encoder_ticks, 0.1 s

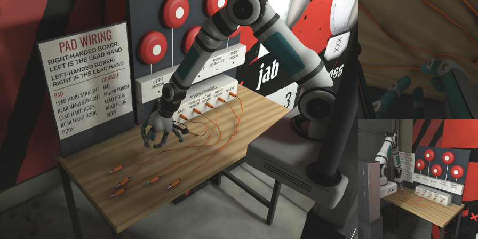R joints -20 39 112 28 10 -68, 584 213 84, 28 19 -94, 44 85 30, 104, tips 0 -119 127, 19 -6 147, 18 25 147, -18 25 147, -20 -6 146. Torso joints 761. Base. Camera -245 955 942, 56 -61 -56, -73 -68 1
1822,2492,3327,2371,2165,1270,104,0,-119,127,19,-6,147,18,25,147,-18,25,147,-20,-6,146,761,0,0,2048

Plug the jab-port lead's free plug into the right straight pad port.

1759,2534,3250,2330,2188,1284,104,0,-119,127,19,-6,147,18,25,147,-18,24,147,-20,-6,146,761,0,0,2048
